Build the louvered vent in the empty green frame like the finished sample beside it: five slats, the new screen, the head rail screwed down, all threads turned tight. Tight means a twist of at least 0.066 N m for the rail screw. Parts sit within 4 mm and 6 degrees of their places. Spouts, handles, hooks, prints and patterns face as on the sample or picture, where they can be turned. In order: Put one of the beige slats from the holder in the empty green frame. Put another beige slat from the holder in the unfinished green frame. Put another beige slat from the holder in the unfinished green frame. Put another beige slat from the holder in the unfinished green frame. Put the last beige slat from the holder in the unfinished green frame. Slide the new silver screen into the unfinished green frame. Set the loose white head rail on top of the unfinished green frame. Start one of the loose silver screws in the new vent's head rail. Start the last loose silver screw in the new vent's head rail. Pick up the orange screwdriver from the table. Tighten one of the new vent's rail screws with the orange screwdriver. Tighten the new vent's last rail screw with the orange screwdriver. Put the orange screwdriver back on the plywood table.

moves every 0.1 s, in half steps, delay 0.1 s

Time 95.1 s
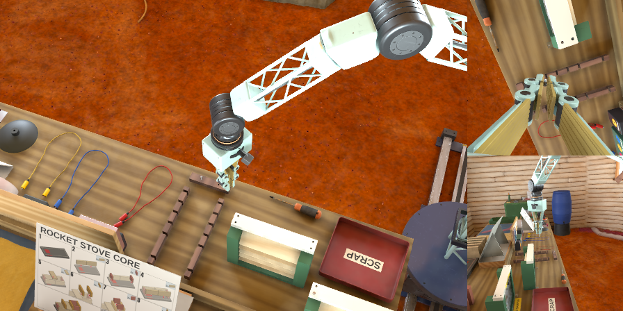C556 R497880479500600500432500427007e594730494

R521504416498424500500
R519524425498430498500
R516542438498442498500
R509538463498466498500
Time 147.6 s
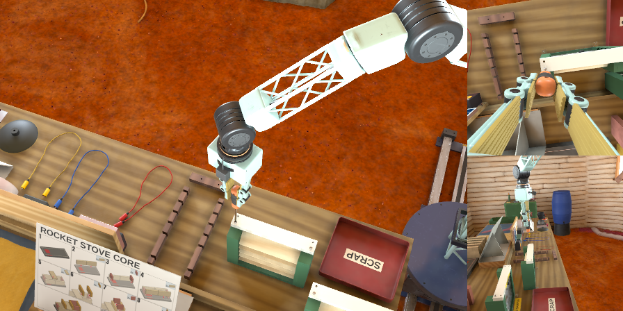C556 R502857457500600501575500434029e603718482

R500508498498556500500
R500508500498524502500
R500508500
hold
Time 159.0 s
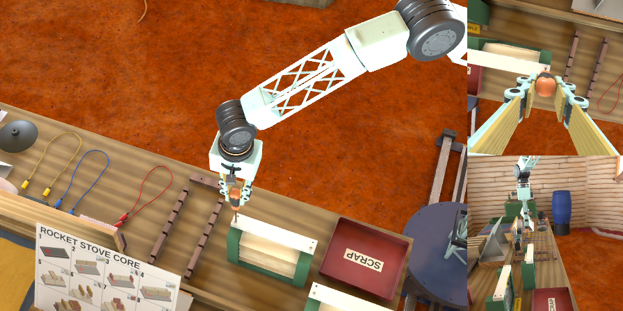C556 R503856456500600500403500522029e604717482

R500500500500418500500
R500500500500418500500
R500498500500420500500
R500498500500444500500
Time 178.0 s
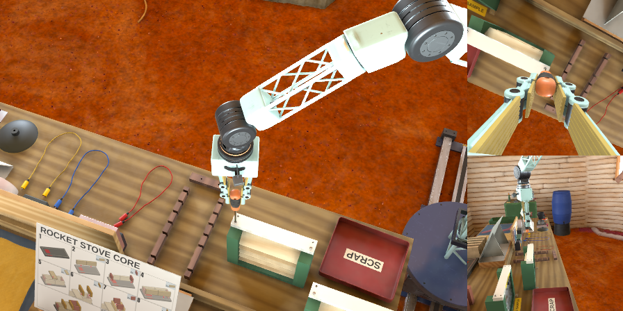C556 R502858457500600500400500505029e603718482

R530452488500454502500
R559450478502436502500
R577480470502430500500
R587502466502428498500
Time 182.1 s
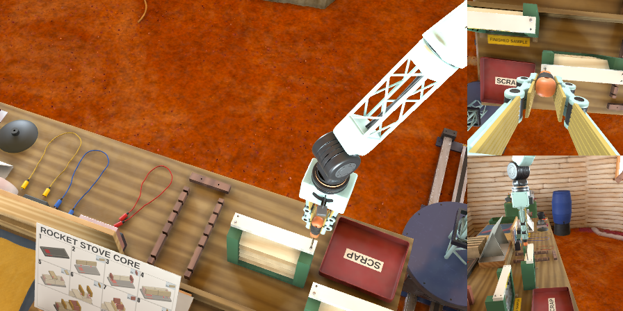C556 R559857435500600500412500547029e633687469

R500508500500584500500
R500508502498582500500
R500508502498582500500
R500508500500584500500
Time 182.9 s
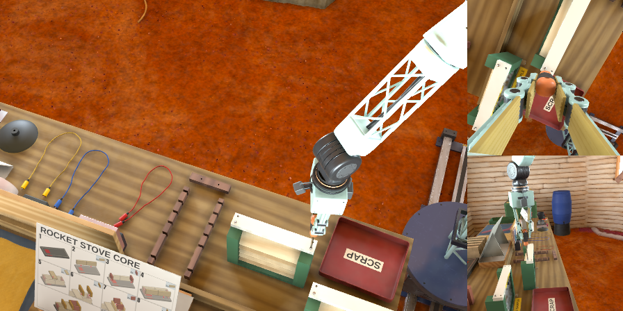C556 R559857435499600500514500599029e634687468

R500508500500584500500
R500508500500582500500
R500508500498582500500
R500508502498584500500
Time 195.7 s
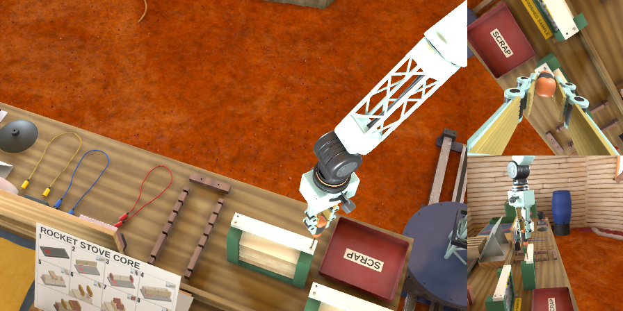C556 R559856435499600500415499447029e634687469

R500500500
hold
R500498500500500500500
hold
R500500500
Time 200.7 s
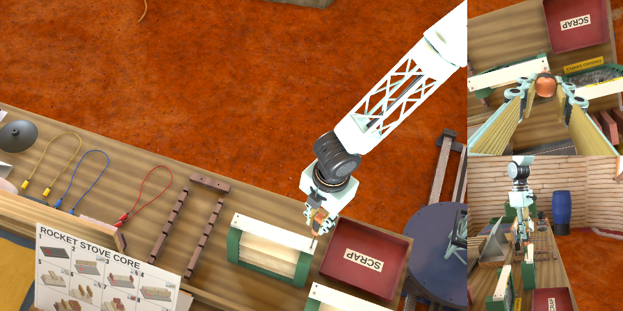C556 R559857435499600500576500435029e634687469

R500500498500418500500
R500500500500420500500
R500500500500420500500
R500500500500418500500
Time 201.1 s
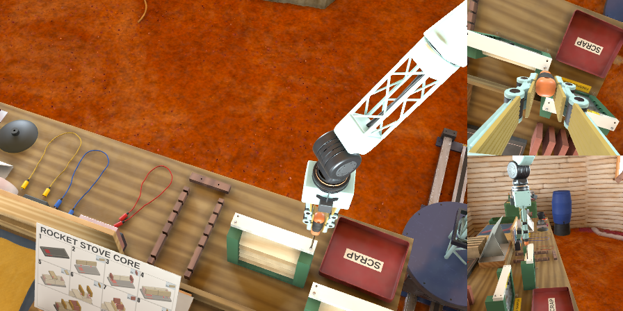C556 R559857435500600500599500490029e634687469

R500500500502418500500
R500500500502418500500
R500500500500418500500
R500500500500416500500
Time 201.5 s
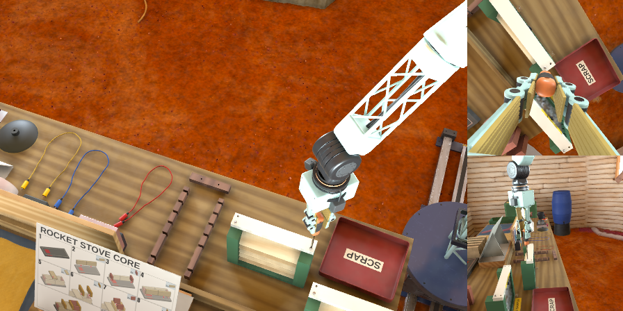C556 R559857435500600500591500541029e634687469

R500500502500418500500
R500498500500418500500
R500498500500418500500
R500500500500418500500
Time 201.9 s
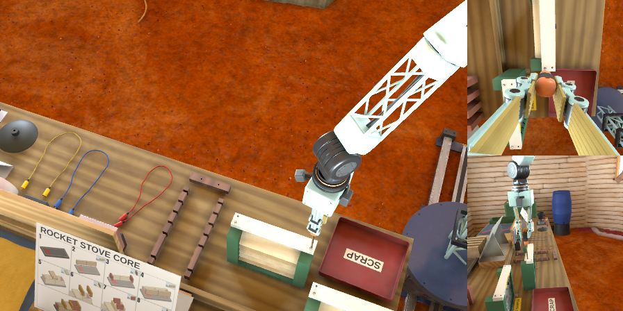C556 R559856435500600500544500590029e634687469

R500500500500418500500
R500500500500418500500
R502500500500418500500
R500500500500418502500
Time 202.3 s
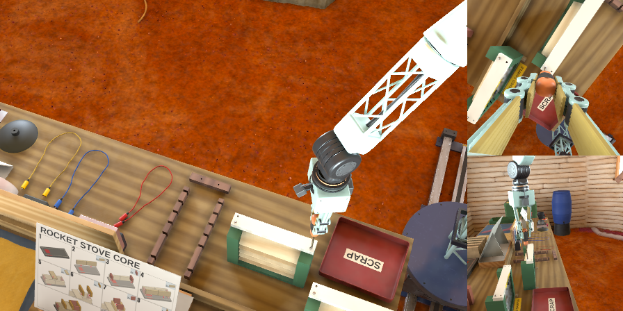C556 R559856435500600500485500599029e634687469

R500500500502416502500
R500498500502416500500
R500500500502418500500
R500500500500418500500
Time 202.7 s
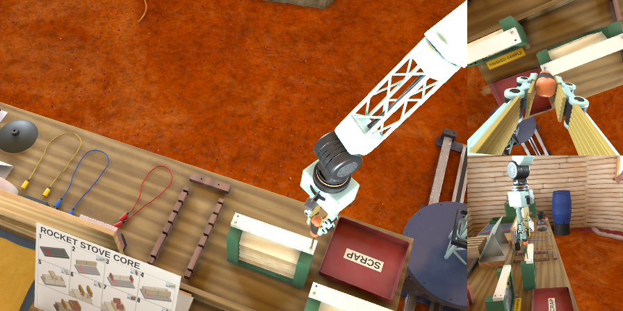C556 R559857435499600500430499572029e634687469

R500500500500418500500
R500500500500418500500
R500500500500418500500
R500500500500418500500
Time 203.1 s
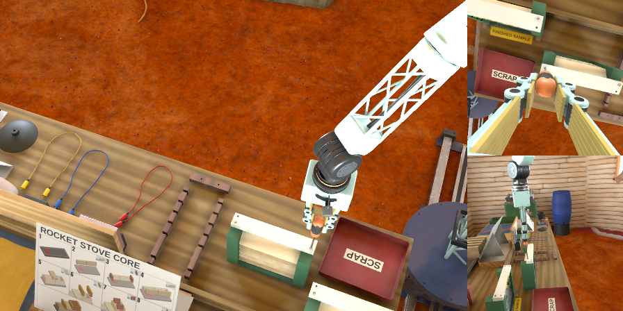C556 R559857435499600500402499519029e634687469

R500498500500418500500
R500500500500418500500
R500500500500416500500
R500500500500420500500
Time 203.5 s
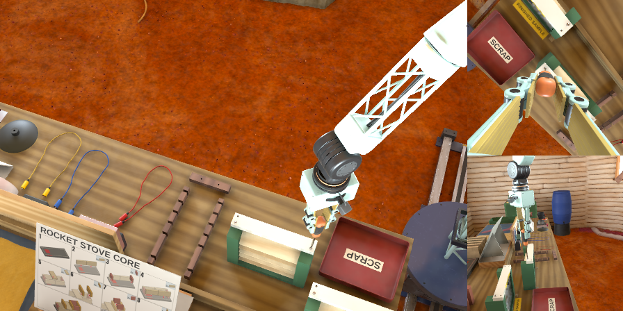C556 R559857435499600500409499460029e634687469

R500498500502446500500
R500498500500478500500
R500500500500496500500
hold
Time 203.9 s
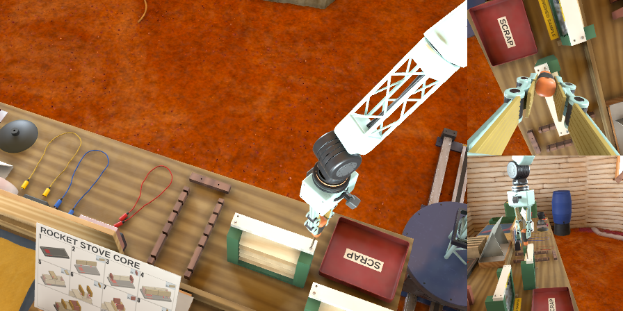C556 R559856435500600500426500433029e634687469

R500500500500498500500
R500500500
R500502500
R500508500
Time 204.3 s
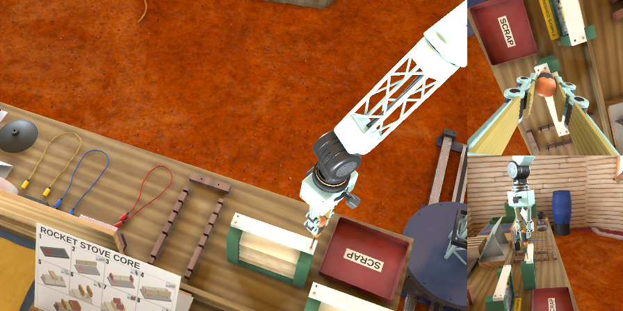C556 R559857435500600500427500432029e634687469

R500514500500502500500
R500512500500528500500
R500508502500560500500
R500508502500578500500
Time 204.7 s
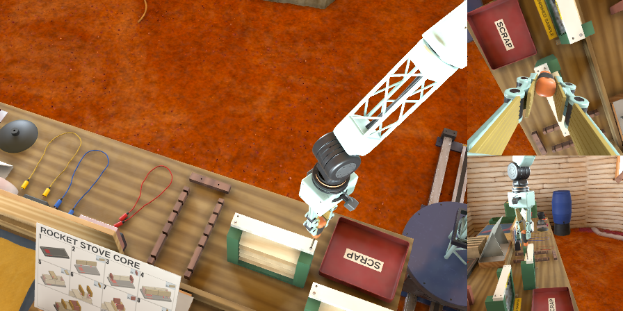C556 R559858435500600500418499442029e633688469

R500508502500584500500
R500508500500584500500
R500508500502584500500
R500508500502584500500
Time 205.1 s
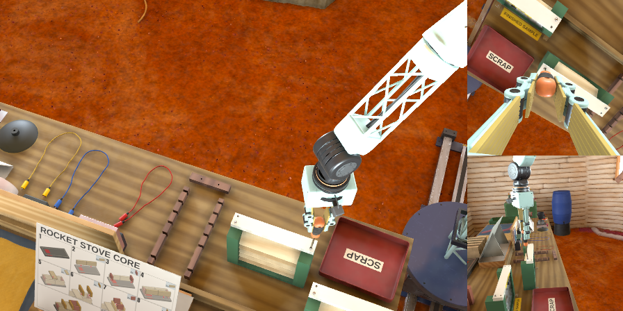C556 R559858435499600499400499499029e633687469

R500508500500584500500
R502508502500584500500
R500508502500584500500
R500508500500584500500
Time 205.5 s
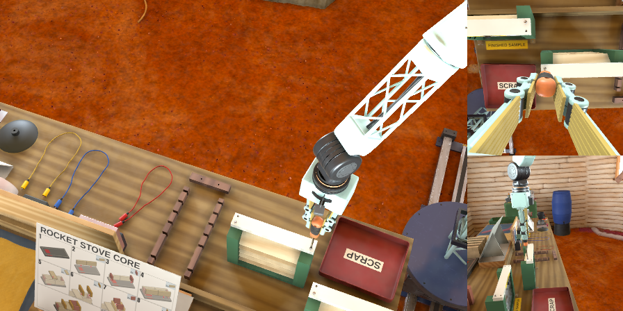C556 R559858435499600500418499557029e633687469

R500508500500582500500
R500508500500582500500
R500508502498584500500
R500508502498584500500
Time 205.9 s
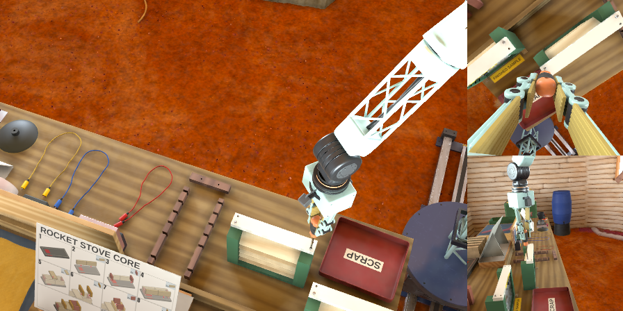C556 R559858435499600500465499593029e633688468

R500508500500584500500
R500508500500584500500
R500508500500584500500
R500508502498584500500
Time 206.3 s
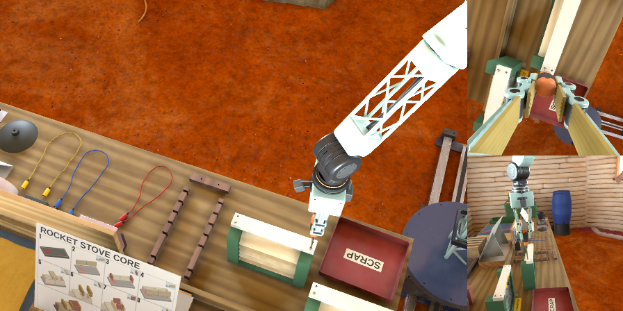C556 R559858435499600501525500597029e633688468

R500508500498584500500
R498508500500584500500
R500508500500584500500
R500508500500584500500
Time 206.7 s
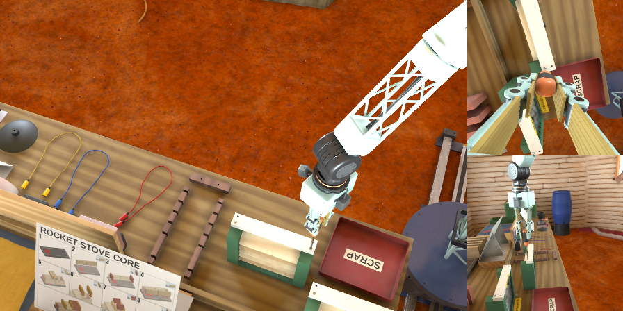C556 R559858435500600500576500565029e633688469

R500508500498584500500
R500508500500584500500
R500508500500584500500
R500508500500582500500
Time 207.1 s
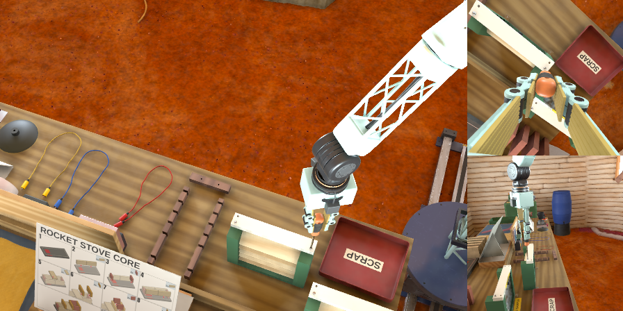C556 R559858435500600500600500510029e633688469

R500508502498582502500
R500508502498584500500
R500508500500584500500
R500508498500584500500
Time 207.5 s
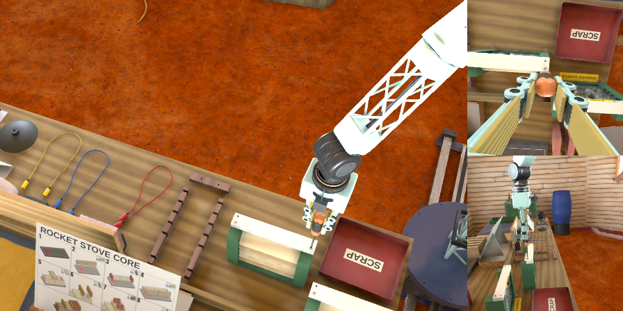C556 R559858435500600499587500451029e633688469

R500508500500562502500
R500508502500530502500
hold
hold
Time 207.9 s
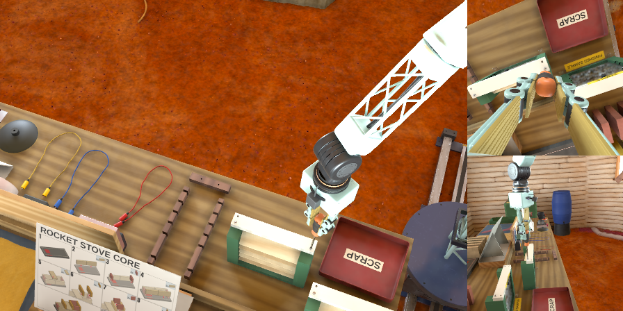C556 R559858435499600500564500424029e633687469

R500508500
R500508500500494502500
R500506500500488500500
R500498500500490500500
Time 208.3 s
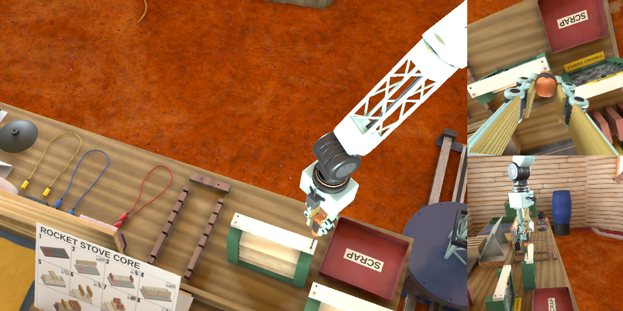C556 R559858435500600500567500425029e633688469

R500492500500490502500
R500492500500464502500
R500494500502434500500
R500500498502420500500
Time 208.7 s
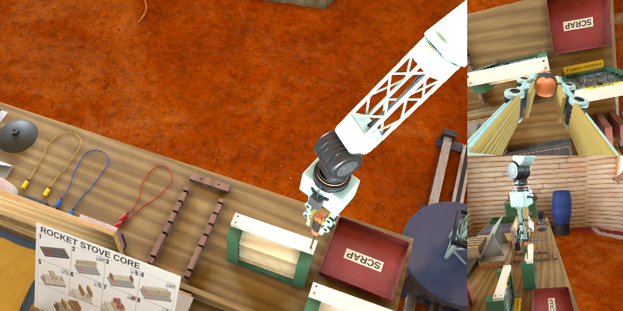C556 R559857435499600500576501435029e634687469

R500500498502418500500
R500500500500418500500
R500500502500420500500
R500498502500420500500
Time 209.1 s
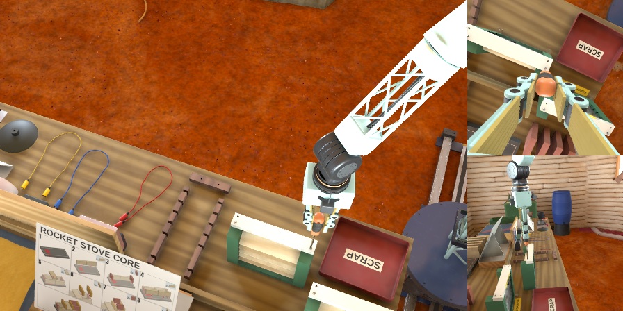C556 R559857435499600500600501497029e634687469

R500498500500420500500
R500500500502418500500
R500500500502418500500
R500500498500418500500
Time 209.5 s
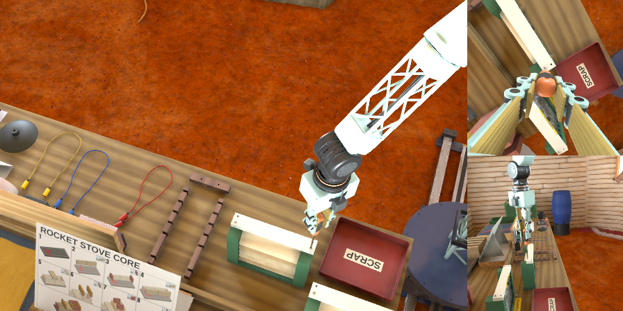C556 R559857435499600500584501554029e634687469

R500500500500420500500
R500500500500420500500
R500500500500418500500
R500500500502418500500
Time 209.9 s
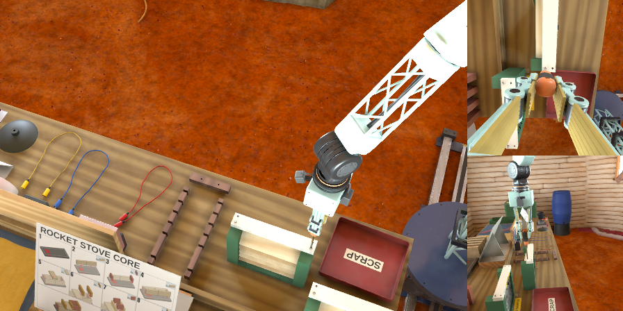C556 R559857435499600500539501592029e634687469

R500500500502418500500
R500500500502420500500
R500500500500420500500
R500500500500418500500
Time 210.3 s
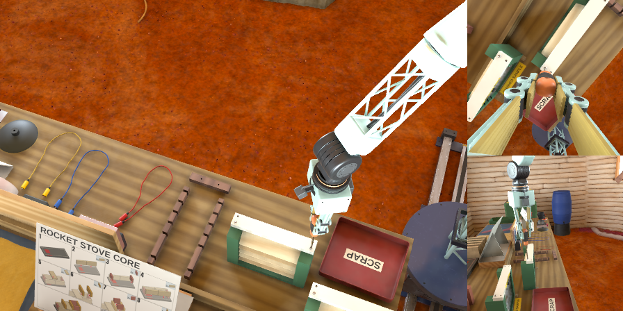C556 R559857435499600500480499598029e634687469

R500498500500418500500
R500498500500418500500
R500500500500418500500
R500500500500420500500
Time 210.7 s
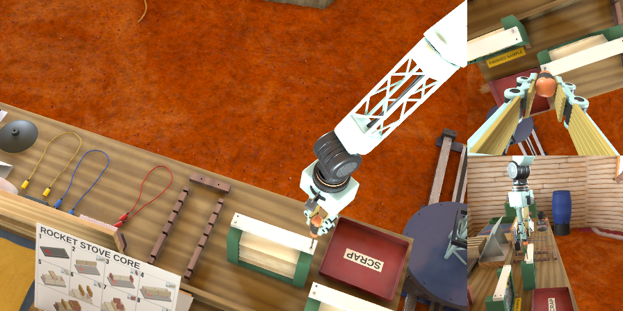C556 R559857435499600500428500569029e634687469

R500500500502420500500
R500500500502420500500
R500500500500418500500
R500500500500418500500
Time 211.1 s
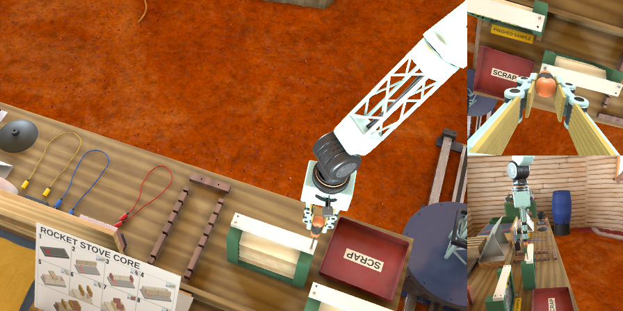C556 R559857435500600500403500524029e634687469

R500498502500418500500
R500500500500418500500
R500500500500420500500
R500500500500424500500
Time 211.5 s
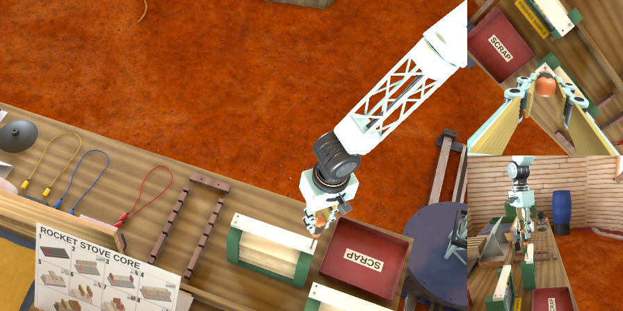C556 R559857435500600500410500457029e634687469

R500500500500448500500
hold
hold
R500500500500500500500
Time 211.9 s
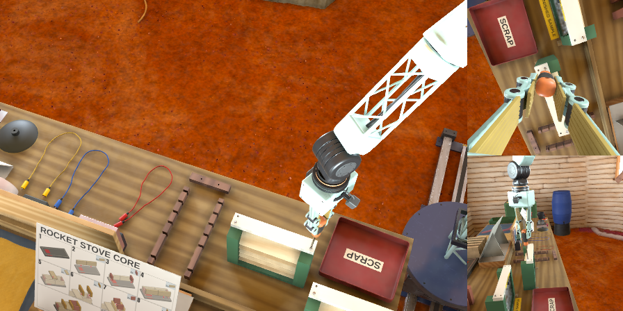C556 R559857435500600500427500432029e634687469

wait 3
R502500498
R502506498
R500512500500504500500
R500510502500530500500
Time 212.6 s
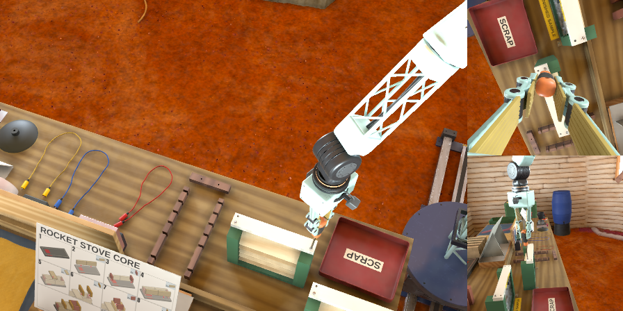C556 R559858435499600500426500432029e633687469

R500506502500562500500
R500506500500580500500
R500506500500582500500
R500506500500582498500
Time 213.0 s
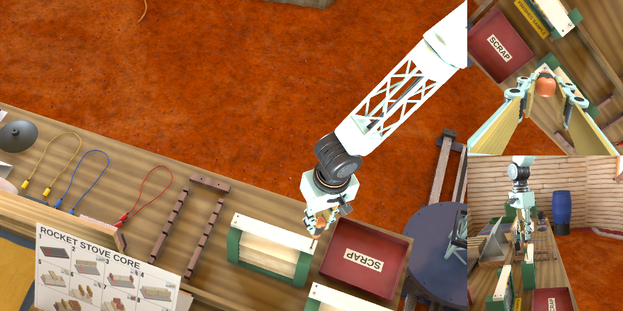C556 R559858435499600500404499471029e633687469

R500506502500584498500
R500506502500584498500
R500506500500584500500
R500506500500584500500
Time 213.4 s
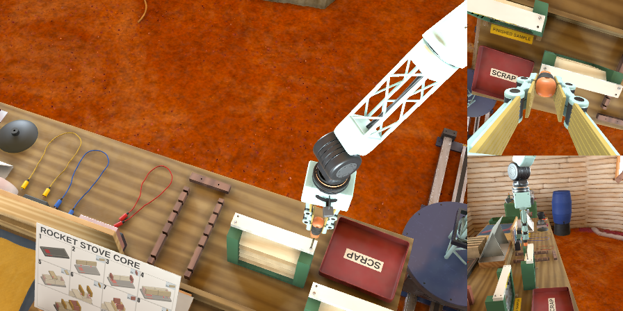C556 R559858435499600500405499531029e633687469

R500506500500584498500
R500506500500584498500
R500506500500584498500
R500506500500584500500
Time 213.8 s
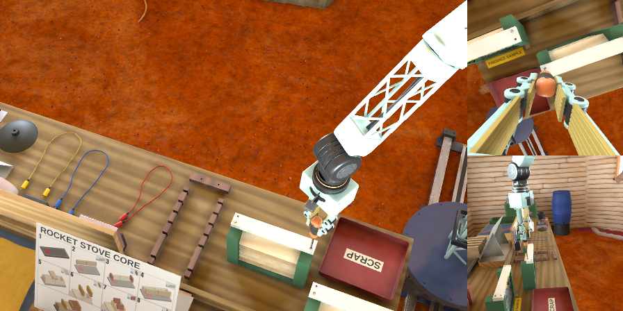C556 R559858435499600500440499580029e633688468

R500506502498584498500
R500506502498584498500
R500506502498584500500
R502506500500586500500
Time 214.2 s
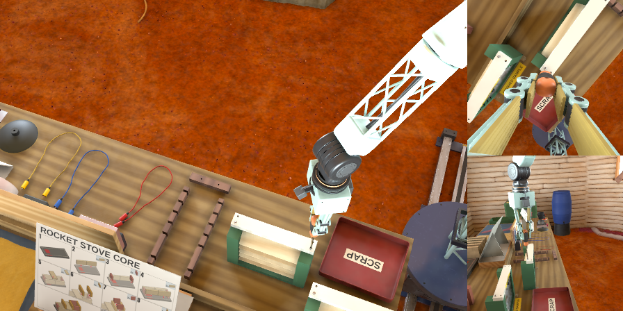C556 R559858435499600500495500600029e633688469

R500506498500586500500
R500506500498586498500
R498506500498588498500
R500506502498582500500
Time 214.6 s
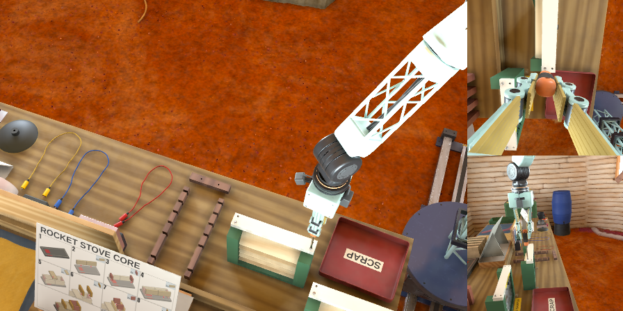C556 R559858435499600501553500585029e633688468

R500506500498564500500
R500500500500472500500
hold
hold
